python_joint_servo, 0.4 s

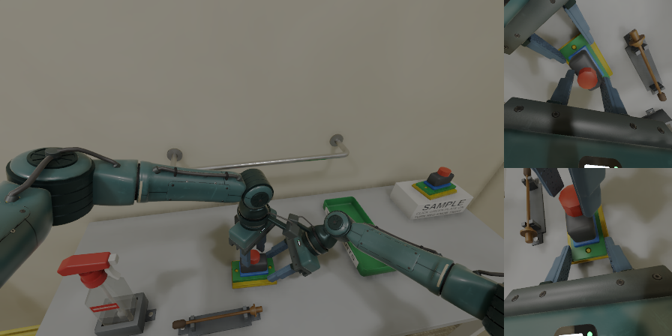R joints 44 32 -67 74 104 -56 -78, 465 -50 828, -8 75 -65, 99 10 0, 53. L joints 84 9 -108 80 88 -71 -59, 459 -4 890, -2 0 -100, -76 65 1, 43. Torso joints 462. Base. Head 0 37. Camera 116 0 1405, 80 0 -60, 0 -100 0
right.servo_j([0.775, 0.551, -1.174, 1.291, 1.819, -0.982, -1.369])
right.gripper.move(0.053)
left.servo_j([1.462, 0.156, -1.877, 1.389, 1.535, -1.243, -1.028])
left.gripper.move(0.043)
torso.move(0.462)
base.move(0.000, 0.000, 0.000)
head.move(-0.002, 0.640)

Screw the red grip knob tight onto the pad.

right.servo_j([0.775, 0.552, -1.173, 1.291, 1.821, -0.983, -1.370])
right.gripper.move(0.043)
left.servo_j([1.466, 0.154, -1.880, 1.390, 1.540, -1.243, -0.127])
head.move(0.000, 0.640)
